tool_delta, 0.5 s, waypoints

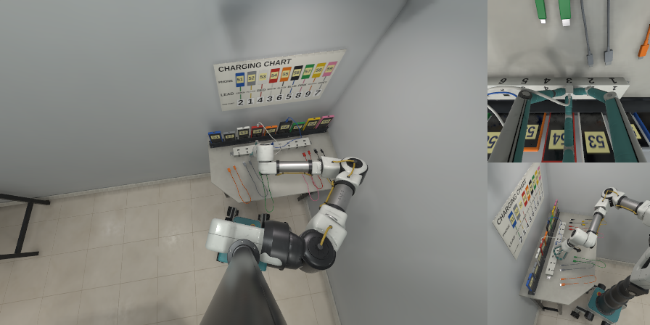R 74 1022 476, -7 89 45, -92 -23 31, 10, tips 0 -13 199, 12 9 200, -6 3 198. Base. Camera 1080, 0 93 36, 100 0 0

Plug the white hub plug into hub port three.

R495502487504507500490t500507498i491493497m503499499
